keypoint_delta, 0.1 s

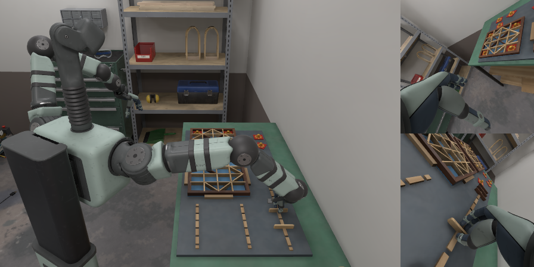R 315 802 850, 0 100 0, -1 0 100, 15, tips 12 25 104, 20 52 105, 5 53 105, -8 33 55. L -312 581 1256, 0 100 0, -49 0 -87, 81, tips 13 10 103, 18 -89 104, 3 -89 105, -11 -90 102. Base. Camera 834, 0 48 88, 100 -1 0

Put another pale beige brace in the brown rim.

R500502500500500505500500496t500502500i499499500m500499500r500500501 L499500500501500500501500500 B500500500
